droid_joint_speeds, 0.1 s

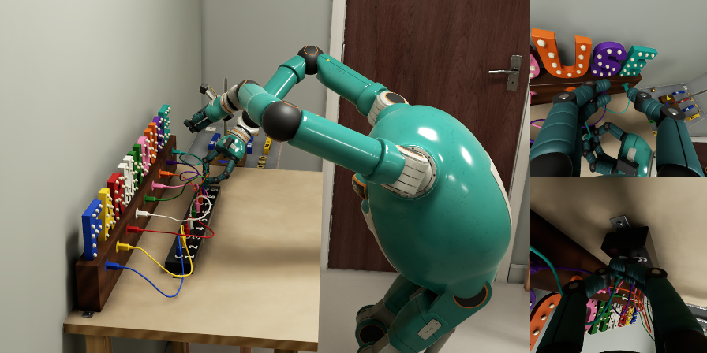R joints 132 68 -113 110 71 -22 -73, 606 -75 909, 51 51 -70, -85 43 -31, 0, tips 0 -8 145, 12 -4 142, -12 12 145. L joints 136 46 -90 94 -119 46 0, 651 -92 1083, 72 -46 -51, -32 -88 34, 22, tips 0 20 145, 12 -19 147, -12 -19 147. Torso joints 386. Base. Camera 287 1865 1744, 7 -92 -39, -100 -9 3

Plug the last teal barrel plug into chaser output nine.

[0.00, 0.00, 0.00, 0.00, 0.00, 0.00, 0.00, 1.00, 0.000, 0.000, 0.000, 0.000, 0.000, 0.000, 0.000, 0.000, 0.000, 0.00, 0.00, 0.00, 0.00, 0.00, 0.00, 0.00, 0.82, 0.000, 0.000, 0.000, 0.000, 0.000, 0.000, 0.000, 0.000, 0.000, 0.000, 0.000, 0.000, 0.00]
